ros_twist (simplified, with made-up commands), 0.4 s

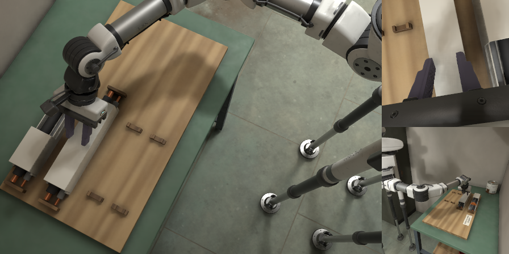R 675 513 103, -11 55 -83, 98 20 1, 32. Base. Camera 314 538 961, 18 -23 -96, -79 -62 0

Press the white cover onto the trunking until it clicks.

twist: {linear: {x: -0.010, y: -0.116, z: 0.125}, angular: {x: 0.00, y: 0.01, z: 0.00}}
gripper: {position: 0.079}
cmd_vel: {linear: {x: 0.000, y: 0.000}, angular: {z: 0.000}}
